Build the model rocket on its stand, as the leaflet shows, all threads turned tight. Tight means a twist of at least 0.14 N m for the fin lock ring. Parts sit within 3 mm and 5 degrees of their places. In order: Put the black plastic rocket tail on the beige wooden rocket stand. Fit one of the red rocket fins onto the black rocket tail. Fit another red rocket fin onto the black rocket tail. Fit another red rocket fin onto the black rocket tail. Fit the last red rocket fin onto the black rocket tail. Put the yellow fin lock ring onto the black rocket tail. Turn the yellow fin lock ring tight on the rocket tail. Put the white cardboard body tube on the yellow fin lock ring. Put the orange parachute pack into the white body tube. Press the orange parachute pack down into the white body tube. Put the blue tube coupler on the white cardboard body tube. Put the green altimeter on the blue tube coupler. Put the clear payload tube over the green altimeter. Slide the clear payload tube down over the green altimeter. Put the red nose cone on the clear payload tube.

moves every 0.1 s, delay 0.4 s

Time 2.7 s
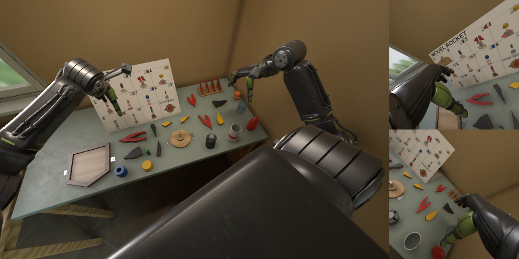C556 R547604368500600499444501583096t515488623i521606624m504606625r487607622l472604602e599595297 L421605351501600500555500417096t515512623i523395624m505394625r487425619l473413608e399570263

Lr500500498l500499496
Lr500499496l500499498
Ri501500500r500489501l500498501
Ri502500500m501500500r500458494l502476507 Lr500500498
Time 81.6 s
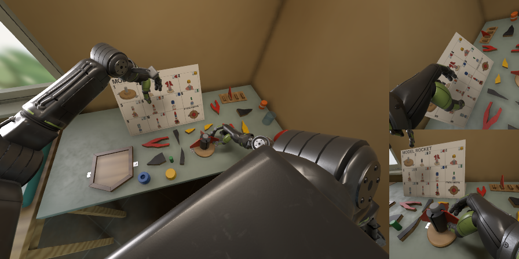C556 R522649337428569497483487598023t515528624i524565625m506566625r490541561l478540556e593607248 L459600360501600499469500405062t515492625i524415626m507415626r490460566l478461560e410562274

R505476515500510498500
R510482527500517497500
R515486536500521496500
R518490542499523495500
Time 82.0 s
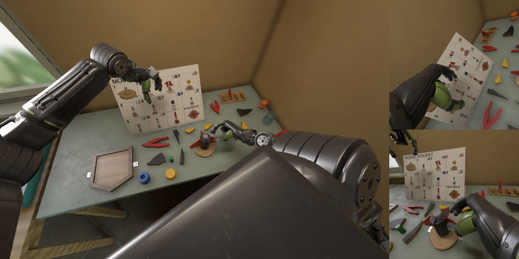C556 R522640337428570497483487598023t514528624i524566625m506566625r490540566l478539559e595605247 L459600360501600499469500405062t515492625i524415626m507415626r490460566l478461560e410562274

R518493544499524495500
R518496545498524495500
R518497544498524495500e471518538
R518498545498524495500e473513542
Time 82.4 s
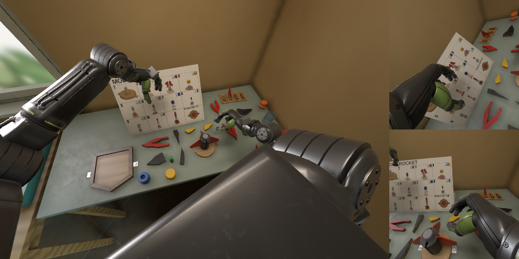C556 R527632349433573512504487599023t515528625i524566625m506566625r490540566l478539559e585613248 L459601360501600499469500405062t515492625i524415626m507415626r490460566l478461560e410562274

R518499545497524495500e467510545
R517500545497524495500e462507547
R516501545496524495500e463502548
R516502546496524496500e465496550
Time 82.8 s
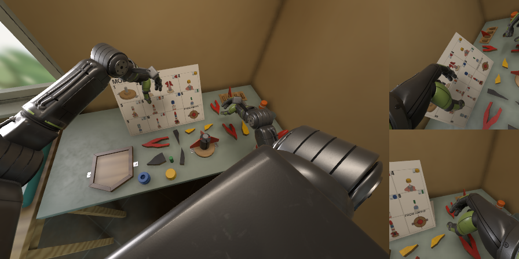C556 R536630369446578532538489592023t515528625i524566625m506566625r490540566l478539559e570623262 L459601360501600499469500405062t515492625i524415626m507415626r490460566l478461560e411562274

R516503546496524496500
R517506546496524497500
R517507546495523497500
R516510544495522498500
